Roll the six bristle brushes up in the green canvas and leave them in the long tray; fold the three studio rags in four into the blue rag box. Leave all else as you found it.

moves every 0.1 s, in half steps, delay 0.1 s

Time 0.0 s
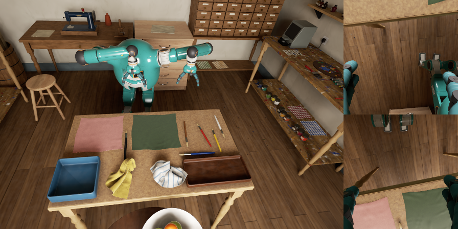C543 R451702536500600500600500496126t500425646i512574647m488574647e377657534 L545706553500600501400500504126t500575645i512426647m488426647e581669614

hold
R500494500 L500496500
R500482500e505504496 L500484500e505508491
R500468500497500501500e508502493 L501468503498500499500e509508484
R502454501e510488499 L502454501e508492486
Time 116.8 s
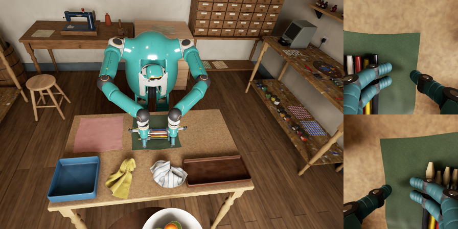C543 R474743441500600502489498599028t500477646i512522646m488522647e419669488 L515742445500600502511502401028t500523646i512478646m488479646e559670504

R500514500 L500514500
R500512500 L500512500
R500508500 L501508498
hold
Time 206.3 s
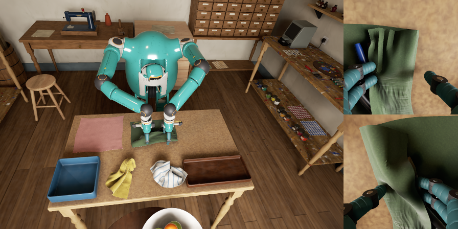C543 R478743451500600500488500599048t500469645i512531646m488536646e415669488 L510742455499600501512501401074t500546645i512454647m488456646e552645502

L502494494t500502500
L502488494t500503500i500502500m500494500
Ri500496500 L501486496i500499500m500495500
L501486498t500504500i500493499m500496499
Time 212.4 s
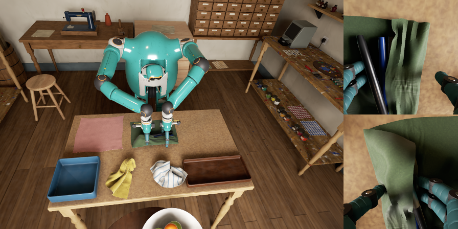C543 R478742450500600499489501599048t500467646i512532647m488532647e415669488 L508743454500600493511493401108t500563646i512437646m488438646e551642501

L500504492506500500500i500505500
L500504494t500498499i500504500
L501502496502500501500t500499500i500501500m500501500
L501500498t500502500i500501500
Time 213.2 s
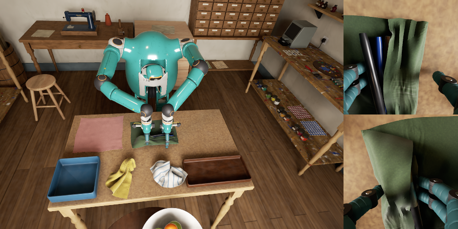C543 R478743450500600499489501599048t500467645i512532647m488532646e415669488 L508743452500600496511496401096t500558646i512445647m488445647e550645501

hold
Lm500498500
hold
Rt500497500i500503499m500503500
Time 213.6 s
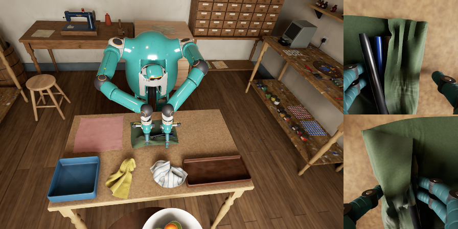C543 R478743450500600499489501599048t500467645i512532647m488532646e415669488 L508744452500600496511496401097t500558646i512443647m488443647e550645501

hold
R500502500t500496500i500503500 Li500501500m500501500
R499500502t500494500i500504500m500504500 L500502500502500501500
Lt500499500
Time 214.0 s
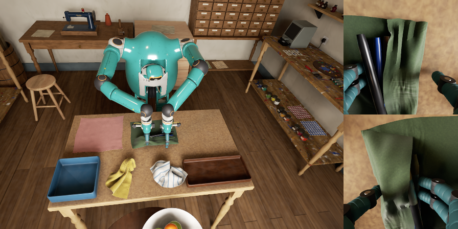C543 R478743450500600500489500599055t500463645i512535646m488535646e415669488 L508744452500600497511497401097t500558646i512444647m488444647e550645501

Rt500492500i500505500m500505500 L499502502502500501500t500496500i500502500m500502500
R500498500t500497500i500503500 Lt500499500i500501500m500501500
Rt500496500i500505500m500505500 L500502500502500499500t500498500i500502500m500502500
R500498500t500499500 L500502500t500500499
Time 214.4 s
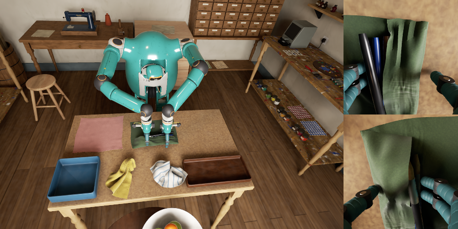C543 R478742450500600500489500599065t500457645i512539646m488539646e415669488 L508744452500600498511498401094t500555646i512445647m488445647e550646501

R500502500t500497500i500505500m500505500 L499504502504500501500t500499500i500502500m500502500
R500504500502500501500t500498500i500503500m500503500 L499504504
R500510500t500497500i500504500m500504500 L499504504504500501500t500499500i500502500m500502500
R500512500502500499500m500502500 Lt500495500i500504500m500504500
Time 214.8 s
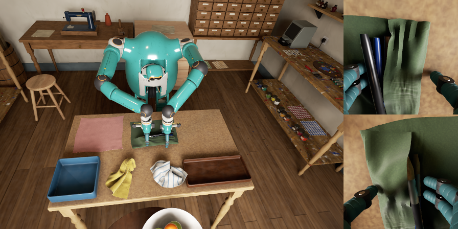C543 R478743450499600501489499599072t500455645i512544646m488544646e415669488 L508744453500600501511501401091t500555646i512446647m488447647e550647501

R500510500504500499500t500497500i500504500m500504500 L499502504504500501500t500496500i500504500
R500506500t500499500i500501500m500501500 Lt500498500i500502500m500502500
R500504500 L501502502t500495500i500505500m500505500
Rt500502500i500498500m500498500 L501502504t500494500i500505500m500506500
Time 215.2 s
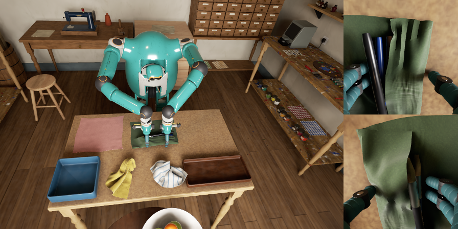C543 R478744450500600503489497599076t500453645i512546646m488546646e416670488 L507744454499600502511502401085t500552646i512450647m488450647e550647501

R501502502t500504500i500497500m500497500 Lt500492500i500507500m500507500
R501502504t500502500i500498500 Lt500493500i500505500m500505500
Rt500503500i500497500m500497500 L499502502t500492500i500506500m500505500
R499500502498500499500 L499500504500500500500m500504500
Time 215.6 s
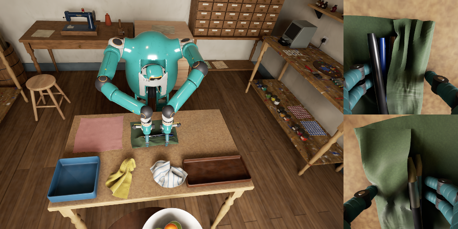C543 R478745451500600502489498599072t500455645i512544646m488544646e416671488 L507744454499600502511502401072t500546645i512456647m488456647e550647501

R499498504t500503500m500498500 L501500504498500499500t500493500i500506500m500506500
R499498504496500501500t500502500i500498500m500498500 L499500504t500501500i500499500m500501500
R499498504496500501500t500503500i500497500m500497500 L499498502496500499500i500499500m500499500
R499498502494500498500t500506500i500495500m500495500 L499498502494500498500t500501500i500499500m500501500
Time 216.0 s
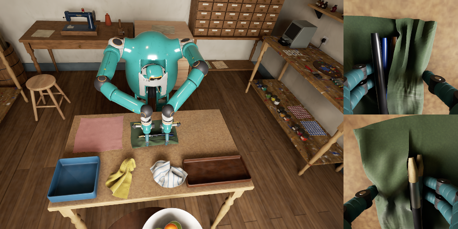C543 R478745451500600500489500599068t500457645i512542646m488542646e414670488 L507744455500600501511501401067t500543646i512459647m488459647e550646501

R499498502492500498500t500509499i500493500m500493500 L499498502492500500500t500499500m500501500
R499498504492500500500i500494500 L499498504492500500500t500498500i500502500m500502500
R498498506492500500500t500501500i500499500m500499500 L499496504492500500500t500497500i500503500m500502500
R499500504492500500500i500499500m500499500 L499498504492500500500t500493500i500506500m500505500
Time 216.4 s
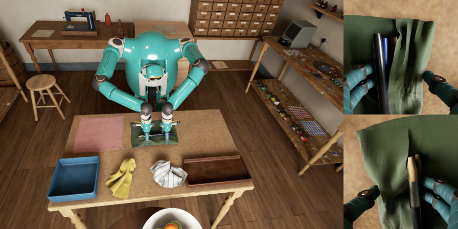C543 R478744452500600494489506599060t500461645i512538646m488538646e412670488 L507744455500600495511495401067t500542646i512459647m488459647e551643501

R499500504492500498500i500499500 L499498504492500498500t500490499i500508499m500508499
R499498504492500498500t500502500i500499500 L499498504492500498500t500492499i500506499m500506499
R499498504492500500500t500504500i500497500m500497500 L499498504492500500500t500494499
R499500504492500500500t500506500i500495500m500495500 L501500504492500500500t500499500i500500501m500500501
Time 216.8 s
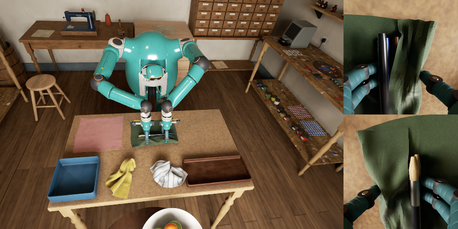C543 R477743452502599488489512599060t500461645i512538646m488538646e409669489 L507743456501599488511488401057t500537645i512463646m488463646e551640502

R499498504490500499500t500506500 L499500502490500497500i500501501m500501501
R498498506490500499500t500505500i500495500m500495500 L499498504490500497500t500499501i500500501m500500501
R500498506490500499500t500506499i500495499m500494499 L498498506490500499500t500497500i500503500m500503500e487478502
R500500506490500497500t500501500i500498500m500498500 L499500504490500499500t500493499i500505499m500505499
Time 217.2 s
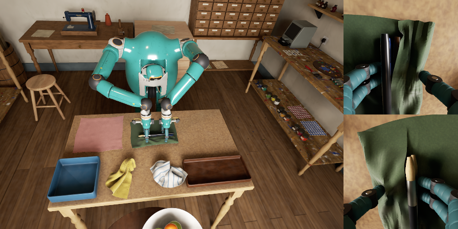C543 R477743453502598480489520597048t500468645i512533646m488533646e407669489 L507743457502598480511480403055t500536646i512464647m488463647e549635502

R499500504492500498500t500499500i500499500 L498500506492500500500t500492499i500506499m500506499
R498500501494500500500 L499500504494500498500t500492499i500507499m500507499
R499498502496500501500 L499498502496500499500t500494499m500506499
R501498502498500499500 Lt500505501i500498501m500499501
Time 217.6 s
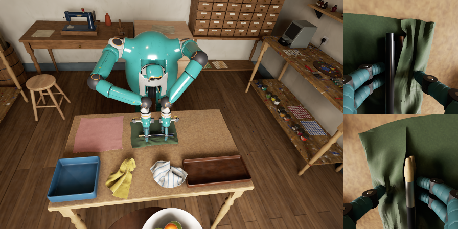C543 R477743454502597475489525596047t500468645i512532646m488532646e405669489 L507742457503597476511475404040t500527644i512471646m488470646e547632503

R502500501 Lm500497501
hold
hold
hold
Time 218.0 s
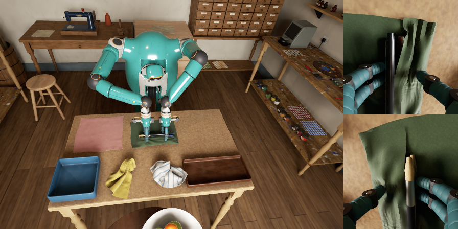C543 R477743454503597475489526596048t500468645i512532646m488532646e405669489 L507742457503597475511475404049t500534646i512468647m488468647e547632503

R500500500
hold
hold
R500502500
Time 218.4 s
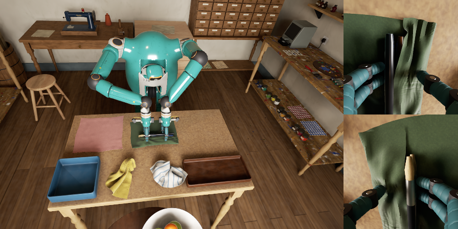C543 R477743454503597475489526596048t500468645i512532646m488532646e405669489 L507742457503597475511475404049t500534646i512467647m488467647e547632503

hold
L499500502
hold
L500500500
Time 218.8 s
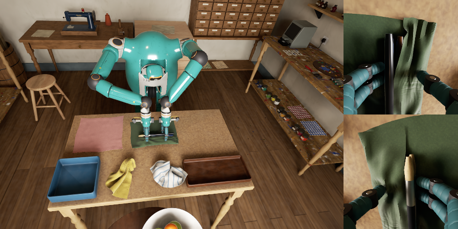C543 R477743454503597475489526596048t500468645i512532646m488532646e405669489 L507742458503597476511475404050t500534646i512467647m488467647e547632503

hold
hold
hold
R499498502 L499498502
hold
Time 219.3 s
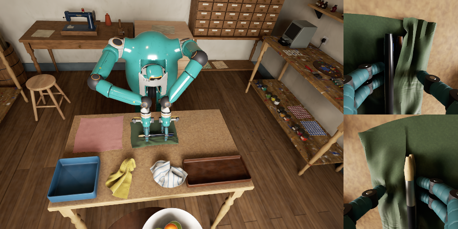C543 R477743454503597475489526596048t500468645i512532646m488532646e405669489 L507742458503597475511475404050t500534646i512467647m488467647e547632503

hold
hold
R500492500504500501500 L502492501504500501500t500499500i500501500m500501500
R501484502508500500500 L502484501506500500500
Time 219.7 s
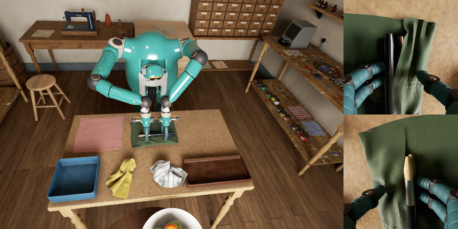C543 R477742454503597475489525596048t500468645i512532646m488532646e405668489 L507742458503597476511476404050t500534646i512467647m488467647e548632503

R501478504510500501500 L504480501510500501500
R497480503512500501500t500502500i500497500m500497500 L501478502512500501500t500497500i500503500m500503500
R499480496516500502500t500503500i500498500m500498500 L503478497514500502500t500496499i500503499m500503499
R501478490516500502500i500497500m500497500 L501478490516500502500t500497500i500504500m500503500
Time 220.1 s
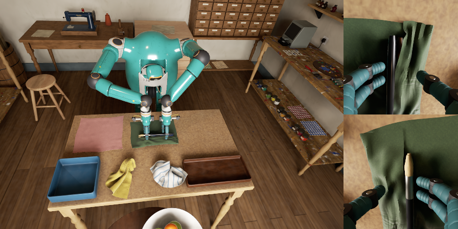C543 R477739455502598482489519598047t500468645i512531646m488532646e406667489 L508738458502598482511482402047t500533646i512468647m488468647e550631504

R504482487516500502500 L502484486516500502500t500498500i500502500
R502488484514500502500t500505499i500496499m500495499 L502488484514500502500t500495499i500504499m500504499
R502494484512500501500t500500501i500500501m500500501 L502494484510500501500t500499500i500501500m500501500
R502500484508500500500t500504500i500497500m500497500 L502502484508500502500t500496499i500504499m500503499
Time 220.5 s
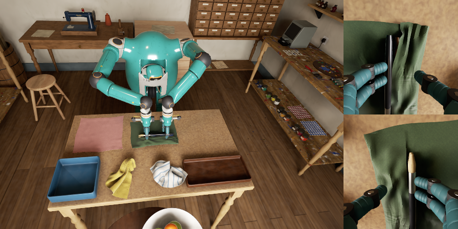C543 R477735453501600493489507599041t500471645i512529646m488529646e409665488 L508734456501600494511494401040t500529645i512472646m488471646e552635503

R502506484506500502500t500502501 L501506484506500502500t500498501i500502501m500502501
R502508484504500501500t500502500i500498500 L502508484506500500500t500498500i500501500m500501500
R502508486502500501500t500506498i500495499m500495499 L502510486t500495499i500504499m500504499
R501510490502500501500t500501500i500499500m500499500 L501510490502500501500t500499500i500501500m500501500
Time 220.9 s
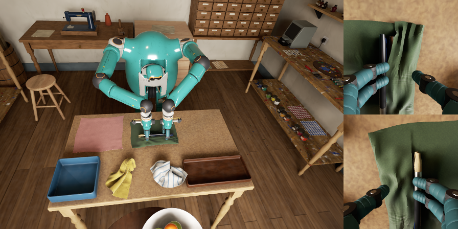C543 R478736449500600499489501599035t500474646i512526646m488526646e414666487 L508735452500600500511499401034t500526645i512475646m488474646e551641502

R501510496t500505499i500497500m500497500 L501510498t500496500i500503500m500503500
R501510498t500499501 L500510500t500501501i500501501
R500512500t500503500i500498500m500498500 L500512500t500498500i500502500
R500514500t500498500i500499500m500499500 L500512500t500501500i500500501
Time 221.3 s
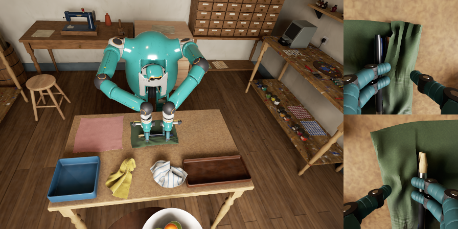C543 R478738448500600500489500599029t500477645i512523646m488523646e415667488 L508738452500600500511500401029t500523645i512477646m488477646e550643501

R500512500t500499500 L500512500t500501500
R500510500 L500512500
R499510502 L500510500
R499508502 L500506500i500500499
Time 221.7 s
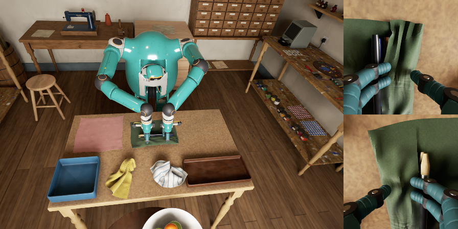C543 R478740448500600500489500599029t500476645i512523646m488523646e416668488 L508740452500600500511500401030t500524645i512477647m488477646e550644501

hold
hold
hold
R500502500 L500502500
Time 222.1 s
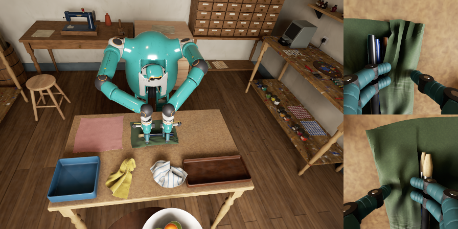C543 R478741448500600500489500599029t500476645i512523646m488523646e415669488 L508741452500600500511500401030t500524645i512477646m488477646e550644501

R500504500i500501500m500501500 L500504500t500498500i500502500m500502500
R500504500t500503500i500498500m500498500 Lt500497500
Rt500501500 Lt500499500
Rt500504499i500497499m500497499 Lt500496499i500502500m500502500
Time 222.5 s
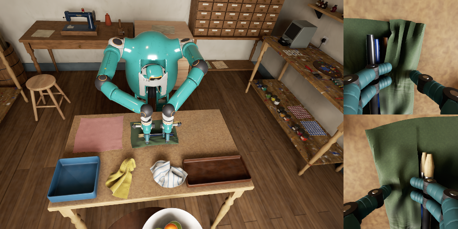C543 R478742448500600500489500599027t500478645i512522646m488522646e416669488 L508741452500600500511500401026t500522645i512479646m488479646e550645501

Rt500502500i500498500m500498500 Lt500499500
Ri500499500m500499500 Lt500496499i500502500m500502500
Rt500505499i500497500m500496500 Lt500492498i500506499m500505499
Rt500501500i500501500m500500501 Lt500489496i500508498m500508498
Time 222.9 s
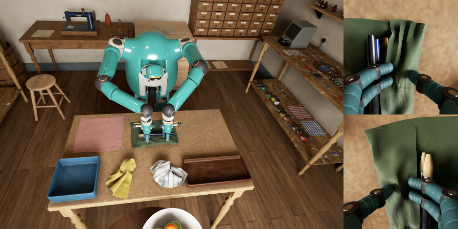C543 R478742449500600500489500599023t500480645i512520646m488520646e416669488 L508741452500600500511500401022t500519645i512481646m488481646e550645501

Rt500505499i500497500m500497500 L500500500t500491497
Rt500508497i500494498m500494498 Lt500497499i500504499m500504499
Rt500509497i500493498m500493498 Lt500501501i500501500m500501500
Rt500508497i500493498m500493498 Lt500503502i500499501m500499501
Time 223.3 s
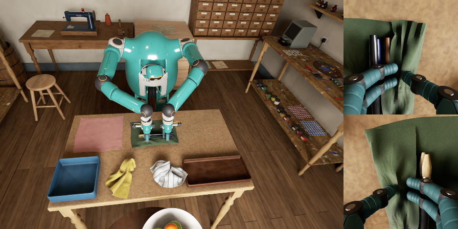C543 R478742449500600500489500599012t500487643i512516645m488515645e416669488 L508741452500600500511500401006t500510642i512488644m488487644e550645501

Rt500505499i500495499m500495499 Lt500501502i500499501
Rt500504499i500495499m500496499 Lt500497500i500502500m500502500
Rt500503500i500496500m500496500 Lt500495498i500504499m500504499
Rt500504499i500496500m500496499 Lt500492497i500507498m500507498
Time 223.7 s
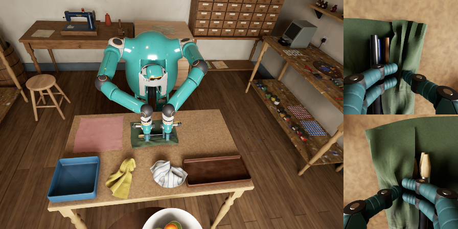C543 R478742448500600500489500599000t500493641i512509643m488509644e416669488 L508741452500600500511500401006t500511643i512487645m488487645e550645501

Li500506498
Rt500504499i500497499m500497499 Lt500495499i500505499m500505499
Ri500497500m500497500 Lt500496499i500504499m500504499
hold
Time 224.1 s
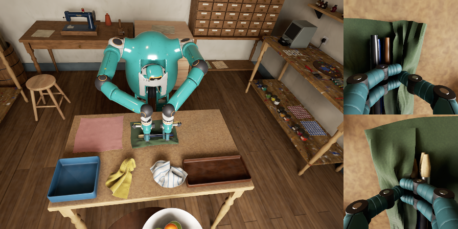C543 R478742448500600500489500599000t500496641i512507643m488507643e416669488 L508741452500600500511500401000t500504641i512493643m488493643e550645501

Rt500503500i500497500m500497500 Lt500497499i500503499m500503499
Ri500496499m500496499 Lt500497499i500503499
Rt500504499 Lm500503499
Rt500505498i500495498m500496498 Lt500497499
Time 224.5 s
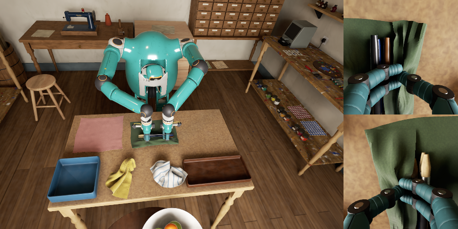C543 R478742448500600500489500599000t500497642i512505644m488505644e416669488 L508741452500600500511500401000t500503641i512494643m488494643e550645501

Li500503500m500503500
Rm500495498 Lt500496499
Rm500496499 Li500504499m500504499
hold
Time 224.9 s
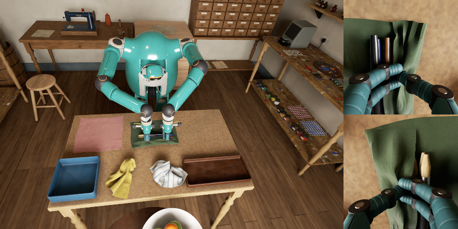C543 R478742448500600500489500599000t500497642i512505644m488505644e416669488 L508741452500600500511500401000t500503642i512495644m488495644e550645501

Rm500496499 Lt500495498i500505498m500505498
Rt500505498
hold
Rm500495498
R500496500i500495499 L500496500t500495498
R500490500 L499492502
R499486502t500505498 L499486502
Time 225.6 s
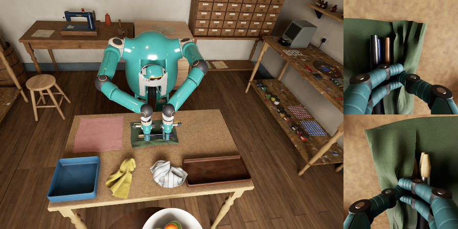C543 R478741448500600500489500599000t500498642i512505645m488504644e415669488 L508741452500600500511500401000t500502642i512495644m488496644e550644501

R499486504t500506498 L499486502i500505498
R501486504i500494498m500495498 L499486504
R501488502m500494498 L499488504
R501488504t500506497i500494497 L498488506
